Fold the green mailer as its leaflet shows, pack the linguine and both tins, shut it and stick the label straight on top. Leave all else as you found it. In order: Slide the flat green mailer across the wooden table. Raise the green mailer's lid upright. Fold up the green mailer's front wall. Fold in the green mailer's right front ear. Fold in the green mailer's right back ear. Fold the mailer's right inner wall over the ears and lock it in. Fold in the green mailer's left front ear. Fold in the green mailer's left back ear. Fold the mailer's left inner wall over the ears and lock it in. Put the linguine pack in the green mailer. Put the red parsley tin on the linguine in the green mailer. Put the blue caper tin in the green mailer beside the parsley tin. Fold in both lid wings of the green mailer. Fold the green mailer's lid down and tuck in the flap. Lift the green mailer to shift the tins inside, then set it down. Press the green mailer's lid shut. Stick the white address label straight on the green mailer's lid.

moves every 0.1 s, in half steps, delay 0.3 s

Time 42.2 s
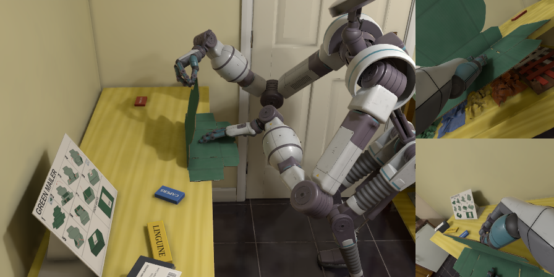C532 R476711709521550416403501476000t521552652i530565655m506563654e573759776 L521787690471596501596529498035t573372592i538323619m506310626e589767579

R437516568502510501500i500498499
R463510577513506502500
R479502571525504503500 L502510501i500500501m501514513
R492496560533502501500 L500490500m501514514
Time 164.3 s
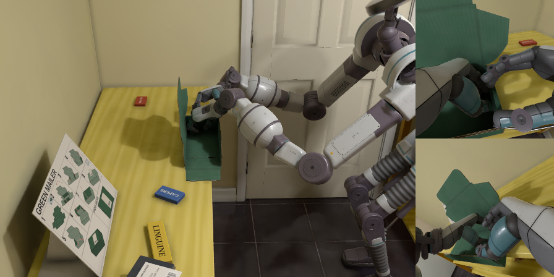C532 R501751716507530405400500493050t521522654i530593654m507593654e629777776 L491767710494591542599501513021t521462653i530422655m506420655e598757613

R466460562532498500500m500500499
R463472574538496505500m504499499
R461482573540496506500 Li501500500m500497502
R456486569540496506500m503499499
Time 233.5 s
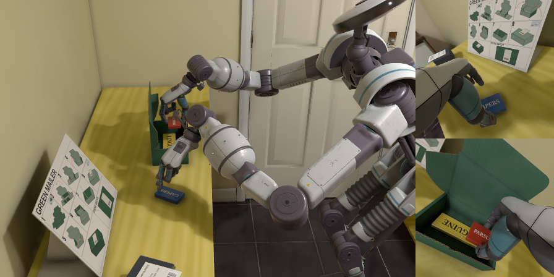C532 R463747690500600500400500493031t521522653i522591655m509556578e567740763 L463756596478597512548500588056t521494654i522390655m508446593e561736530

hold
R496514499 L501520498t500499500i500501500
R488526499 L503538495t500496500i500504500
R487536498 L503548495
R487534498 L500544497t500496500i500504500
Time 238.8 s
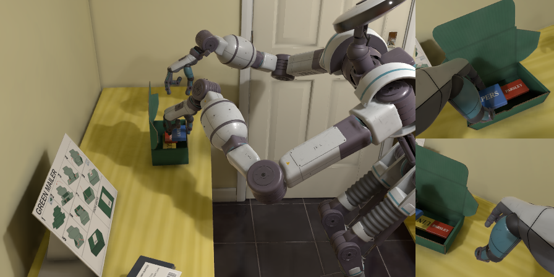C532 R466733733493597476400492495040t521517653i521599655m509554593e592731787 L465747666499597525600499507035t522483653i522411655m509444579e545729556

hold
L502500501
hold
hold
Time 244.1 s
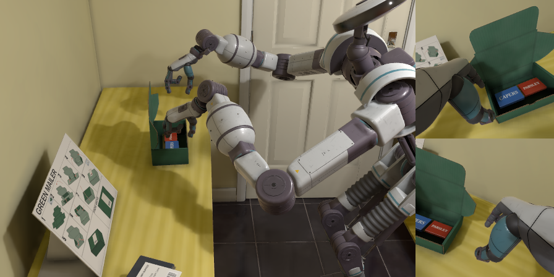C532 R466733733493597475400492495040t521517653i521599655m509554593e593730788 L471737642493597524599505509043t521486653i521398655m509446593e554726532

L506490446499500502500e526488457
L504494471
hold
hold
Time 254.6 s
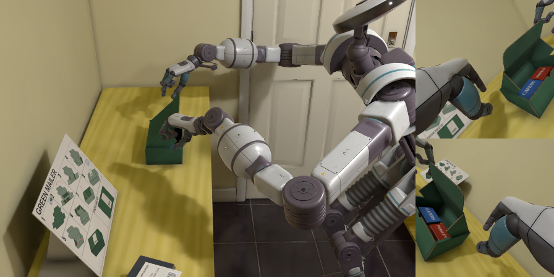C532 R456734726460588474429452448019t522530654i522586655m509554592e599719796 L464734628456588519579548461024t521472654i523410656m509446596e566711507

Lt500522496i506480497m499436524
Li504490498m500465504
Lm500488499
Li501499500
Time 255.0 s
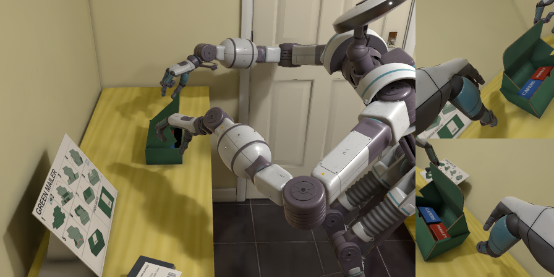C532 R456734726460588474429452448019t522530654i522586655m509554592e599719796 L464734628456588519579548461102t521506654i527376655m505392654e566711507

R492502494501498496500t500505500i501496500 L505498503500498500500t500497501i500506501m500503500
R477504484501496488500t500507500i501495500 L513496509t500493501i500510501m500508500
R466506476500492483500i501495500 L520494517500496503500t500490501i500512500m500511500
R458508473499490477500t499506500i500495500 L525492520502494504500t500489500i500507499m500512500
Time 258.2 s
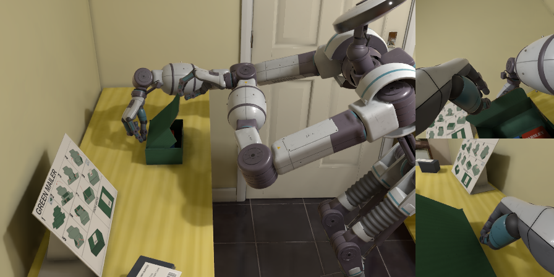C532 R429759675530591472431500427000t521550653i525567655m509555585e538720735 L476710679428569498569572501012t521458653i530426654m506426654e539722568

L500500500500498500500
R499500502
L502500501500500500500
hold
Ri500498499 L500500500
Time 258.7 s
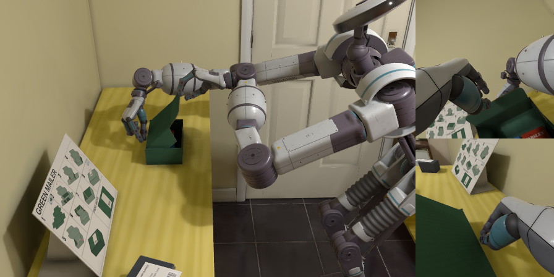C532 R429759675530591472431500427000t521550653i526566656m509555585e538720735 L476710679428569498569572502013t521458653i530425654m506426654e539722569

hold
Lt500497500i500501500m500502500
R503502500t501503499i500501500m500500502 L497504500t500494500i500504500m500505500
R507502500m500500503 L496508499
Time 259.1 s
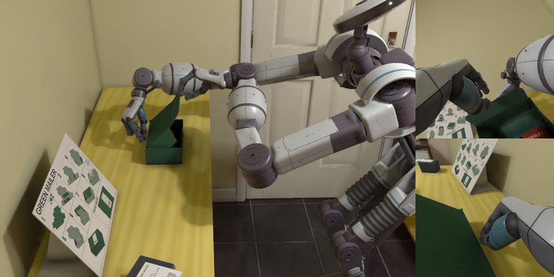C532 R429759675530591472431500427000t520549653i526564655m509555585e538720735 L477710679428569498569572502013t521458653i530425654m506426654e539723568

R509502501m500500504 L494508498t500494500i500505500m500505500
R509500501 L493506500t500495500i500505500m500505500
Rt500503499 L493506500t500496500i500505500m500505500
L493508500i500505500
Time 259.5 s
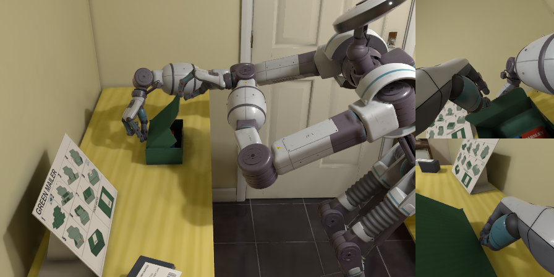C532 R430759675530591472431500427000t521548653i526563655m509554587e539721736 L476712679428569498569572502004t521453653i529428654m506430654e540723568

Ri500502501 L494508498t500496498i500503499m500502499
L494508498t501487496i500508497m500504498
L493508500t502479492i500513495m501507497
Rt500504499i500500499m500500499 L493508500t502482494i500511496m501505498
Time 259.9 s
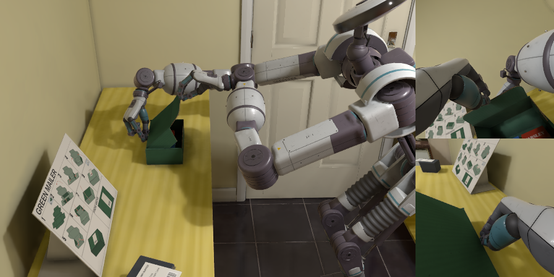C532 R431759675530591472431500428000t521547653i526563655m509555589e539721737 L474713679428569498569572502000t521450654i530433655m506435655e540724568

Rm500500498 L493508500t501491497i499507497m500502499e500496497
Rm500500497 L494512501t500501500i499501500m500499501
Rt501502499i500502500m500500499 L510526500501500506500i500501500
Rm500500501 L529544501500500510500t501497498i500504498m500501499
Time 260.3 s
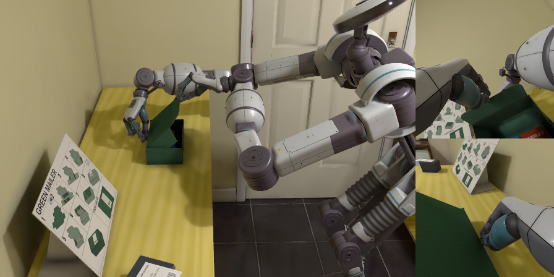C532 R431759675530591472431500428000t520549653i526564655m509555589e539721737 L473714679428569498569572502000t521446652i531434655m506437654e540724568

L536554501498500513500t502486494i500511495m500505497e517532490
L534556500498500513500t504474487i499519491m500509495e515528489
L532558500499500512500e516530492
Rt501503499i500502500m500500499 L532560500499500512500t502482492i499513495m501505498e519534494
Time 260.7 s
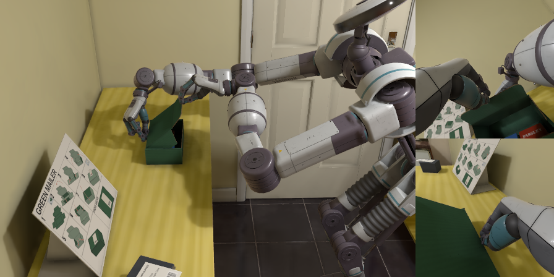C532 R431759675530591472431500427000t520548652i526564655m509555587e539721737 L477719679425566498566575502000t521446652i530433655m506437654e543729566

L527560500501500513500t504476489i498516493m501507497e520532497
L524562500501500513500i497517493e520532497
Rm500500499 L519564501499500512500m501507496e518532498
Rt501502499 L516564502499500512500t504475489e518530498
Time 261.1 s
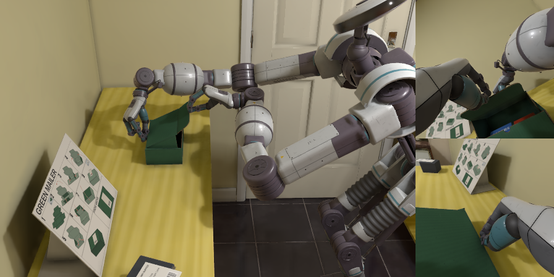C532 R431759675530591472431500427000t520548652i526564655m509555588e539721737 L484730679419558498558581501000t521444651i532435654m505438653e546735565

Rm500500499 L513566499501500513500i496516492e519530501
L508566499501500513500e519528501
Rt501502499i500503500m500500499 L506566499500500510500t504475489i496517492m501508496e518528503
L500564500499500509500e517524504
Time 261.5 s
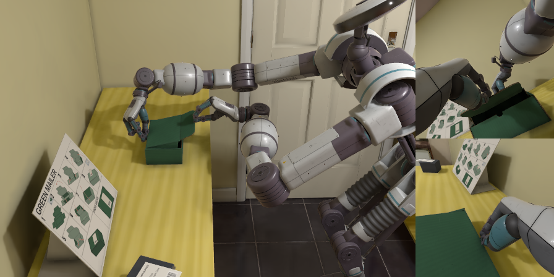C532 R431759675530591472431500427000t519549652i527564655m509555586e539721737 L489744679413549498549587501000t521444651i533436654m506437653e550741565

L496558499500500507500e514520505
Ri500503500 L488544499500500507500e509514504
L481520499500500507500t505477490i499517492m500507496e500504503
L477494498500500507500t504482492i500514494m500506497e494494501
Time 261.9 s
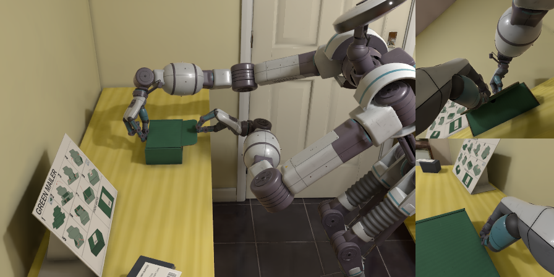C532 R431759675530591472431500427000t519549652i527564655m509555586e539721736 L490755679410543498543590501000t520443651i530434654m506437653e553746565

Rt502500500i500503500 L477478498t504486494i500511495m500504498e491486499
L477474498500500503500t504490497i500508497m501503499e490484498
Rt504502499i501498498 L475474497501500506500t503495499i499505498m500501500e488484499
Rt506512495i503487494 L472478498500500507500t502498500i500503499
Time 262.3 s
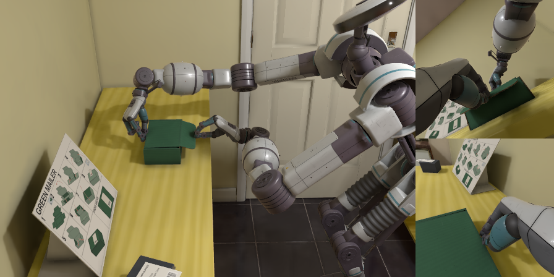C532 R430759675530591472431500427000t516552650i527565655m509555586e539720736 L488756679408539498539592501000t519444651i530435654m506437653e553746566

Rt506515493i504483491m500500496 L471480499500500507500i500504499m500501500
Rt505508497i501493496 L472480498500500507500
Rt505515494i498487492 L472482498500500507500t502499500i499503499
Rt505515494i496488493m500500497 L470484498500500507500i499504499
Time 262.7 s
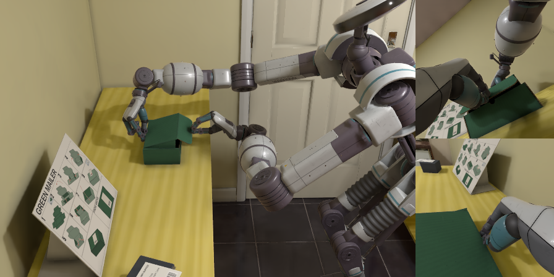C532 R431759675530591472431500427000t517556648i533560654m509555585e539720736 L483751679406535498535594501000t520445652i530433655m505437654e551743566

Rt505515495i497484492m500501497 L468490500e490486503
Rt505512496i497487494 L467496499500500500500t502497499e490486503
Rt509513496i503483492 L467500499501500496500e494490501
Rt511514495 L468502497500500493500i500504498e494492501
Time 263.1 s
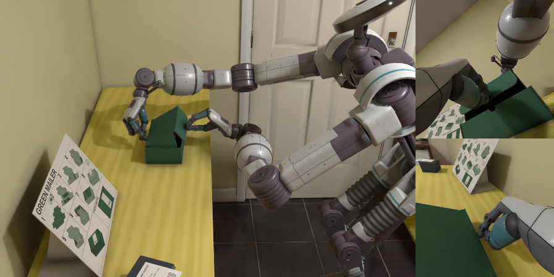C532 R431759675530591472431500428000t515565645i528555651m509555581e539721737 L478748679405531497531595501000t520445652i530433655m506437654e549741566

Rt510512496i504485493m500500497 L477502498i500504498
Rt509506498i504492497m500501497 Lt502496499i500505498
Rt508499501i503499500 Lt502493498i499506498m500502499
Rt506492503i501506502m500501497 Lt502492498i499507498
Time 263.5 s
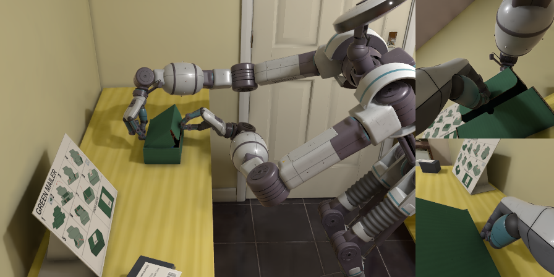C532 R431759675530591472431500428000t513564646i527555651m509557580e539721737 L473748679406534498534594501000t520446652i530434655m506437654e548739566

Rt502489504i496509503m500499499 Lt502493498
Ri498508503m500498503 Li499507498
Rt504491503m500497506 Lt502498499i500504498m500500499
Rt504491503i501507503m500498506 Lt501502500i500501499m500499500
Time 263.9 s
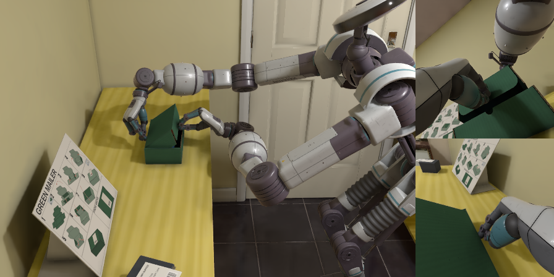C532 R431759675530591472431500428000t515562647i530556652m509558577e539721737 L472748679406534498534594501000t520445652i530434655m506437654e548739566

Rt503491503m500499505 Lt501503500
Lt501501500
Rt503492502m500500502
Ri501505502 L497500498500500493500
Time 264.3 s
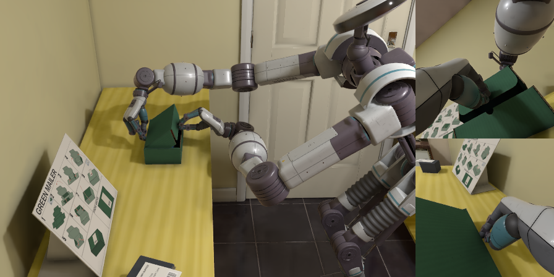C532 R431759675530591472431500428000t514560647i529557653m508555582e539721737 L472748679406534498534594501000t520446652i530433655m505437654e548739566

Rt503501500i500499499m500500501 L495498497499504480500i500502500
Rt505512497i502486494 L495494497500504468500t501500499
Rt507522492i503475488m500500499 L497490498502502462500e494482488
Rt507524491i501476488m500500496 L496490499500500461500i500501499e489480495
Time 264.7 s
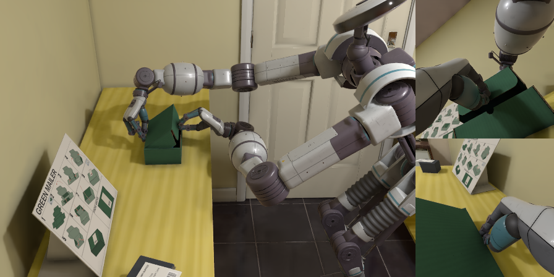C532 R431759675530591472431500427000t515555648i530563655m508555585e539721737 L472748679407538498538593501000t520447652i530434655m505436654e548739565

Ri501482490 L496490499499500460500e490482498
Rt510519493i505482490m500500496 L500496500500500461500i500499500e492486501
Rt511518493m500500497 L498500499500500468500m500501500
Rt511518493m500500497 L500508500499500477500t501499500
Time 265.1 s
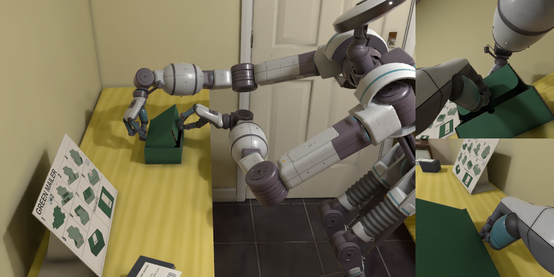C532 R431759675530591472431500428000t512561647i527554652m508555583e539721737 L472747679423564500564577500000t520448652i530435654m505436654e547736563

L500514500499500487500
Ri505482491 L500518500500500493500
Rt509513495i504487494m500501497 L498520499
Rt508506499i503493498 L498522499500500497500
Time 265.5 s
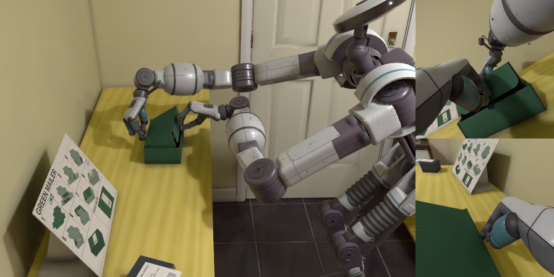C532 R431759675530591472431500428000t512562647i527554651m508556581e539721737 L473748679435576500576565500000t520448652i530434654m505437654e546734564

Rt507499501i503500500m500501497 L497522500i500501500
Rt506492503i502507503m500501497 L497518500501500498500
Ri499506502m501498500
Ri500505502m500497503
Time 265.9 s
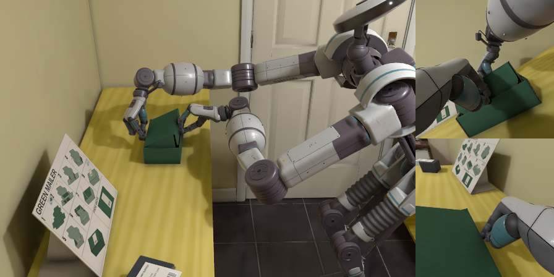C532 R431759675529591472431500428000t513562648i528556653m508558579e539721737 L474752679437577499577563500000t520449652i530434655m506439653e547736564

Ri501505502m500497506
Rt503494502m500499506
R500492500 Li500501499
R495470504t503495501i501503501m500500503
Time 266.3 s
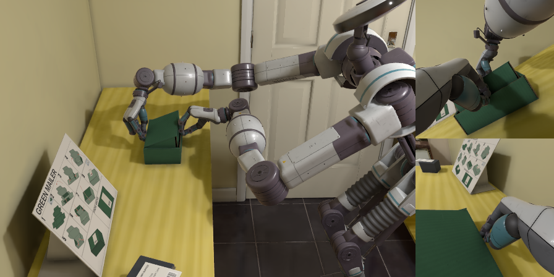C532 R431759675529591472431500428000t514560648i529559654m509555580e539721737 L474753679437578500578563500000t520449652i531434655m506439653e547737564

R500450510503500502500t503501500i500496499e499474519 Li500502499
R517436517509498511500t505512496i501484494
R542436524515494518500t506523491i502472487m500500499 L498502499
R562448527518490520500t506522491i501467485m500500496
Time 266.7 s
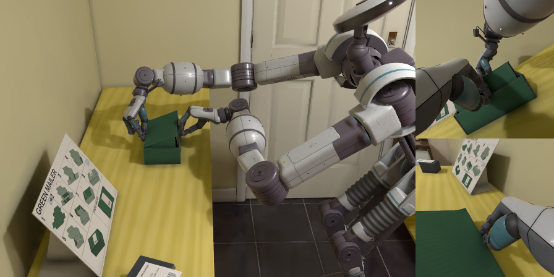C532 R430755676529591472431500428000t515555649i530565656m509555584e539718738 L473753679437578500578563500000t520449652i531434654m506439653e548737564

R582462523519488518500t505514494i499469486 Li499501500m499492503
R592474516516488516500t509509498i507471489m500500497 L481504496
R596488506511490508500t508504500i506472490e553504574 Lt499495498m498485506
R590502497t507498503i506470492m500498499 Li500496501
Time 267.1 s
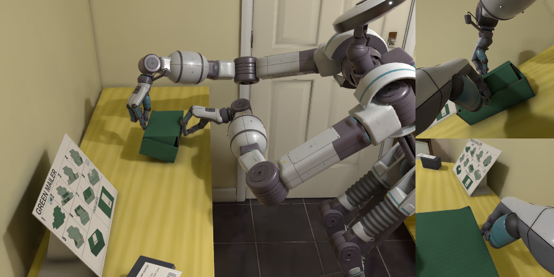C532 R436744682516597484433499426000t513565646i524572657m508556584e546717753 L476753679436577500577564501000t522452653i531437653m507449649e548738564

R494504498498500499500t507492505i505469493m500497500 L498498499500500500500t499492497e500498500
Rt506485508i502469494m500495502 Li501491503m496477510
Rt504491505i500480495m500497502 Lt499494498
Rt505496503m500499503
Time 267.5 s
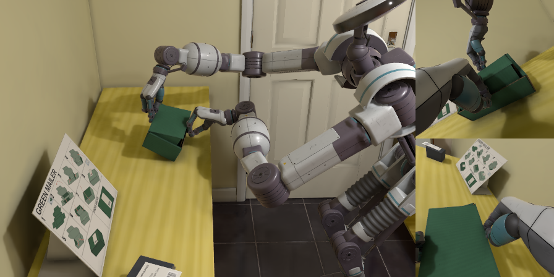C532 R446738686505599490432497427000t516571644i525587659m508559583e552716762 L480754680433574500574567501000t523457654i530444652m508457645e549740564

Rm500499503 Lt500497499
Rt506493503i502488497m500499504
Rt506492503m500500504
Rm500500504
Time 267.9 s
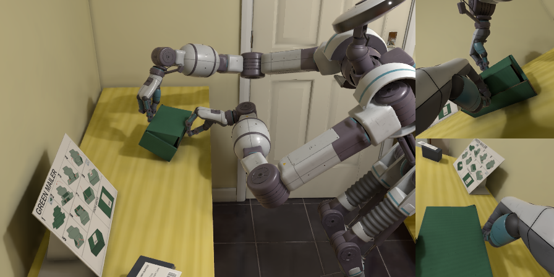C532 R441740686506599490432496426000t516562649i524574657m508555585e551716760 L480754680433574500574567501000t522452652i530437654m506447649e549739565

R509504494t506494503i502487497m500500503 L486498500
R506508495499498494500t506498502i503483496 L484496501499502494500
R501510496499498492500t506499501i503482495m500500499 L482494502499502492500
R498514496499496492500t506501501i503479494m500500498 L479494502499502492500
